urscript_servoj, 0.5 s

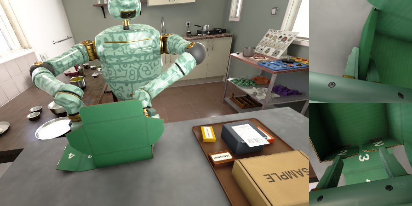R joints 94 29 -92 77 120 -95 -18, 570 -144 79, -1 11 -99, 100 10 0, 68. L joints 103 17 -122 100 70 -75 130, 562 84 25, 56 6 -82, 13 -99 1, 9. Torso joints 287. Base. Camera 1055 114 509, -87 1 -50, 5 100 -7
servoj([1.6367, 0.4991, -1.6094, 1.3506, 2.0946, -1.6660, -0.3204]) # right
rq_move(97) # right
servoj([1.7907, 0.3004, -2.1331, 1.7391, 1.2173, -1.3107, 2.2719]) # left
rq_move(234) # left
set_torso([0.287])
set_base([0.000, 0.000, 0.0000])

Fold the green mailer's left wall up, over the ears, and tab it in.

servoj([1.6157, 0.4925, -1.6167, 1.3416, 2.0718, -1.6493, -0.3300]) # right
rq_move(95) # right
servoj([1.7879, 0.2949, -2.1377, 1.7459, 1.1794, -1.3273, 2.2892]) # left
rq_move(226) # left
set_torso([0.286])
set_base([0.000, 0.000, 0.0002])
